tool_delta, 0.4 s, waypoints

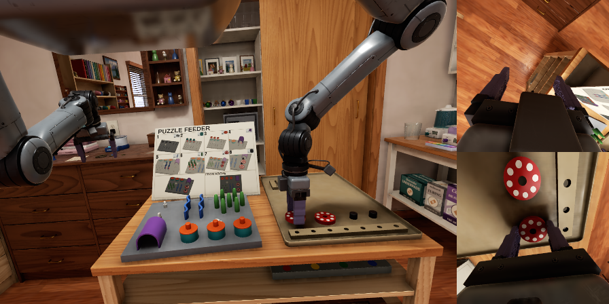R 167 331 572, 0 100 0, 0 0 -100, 55. L -498 167 803, -11 96 28, 93 0 38, 94. Base. Camera 361, -2 23 97, 100 8 0

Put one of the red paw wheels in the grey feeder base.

R475492439500500500490 L500500500 B500500500
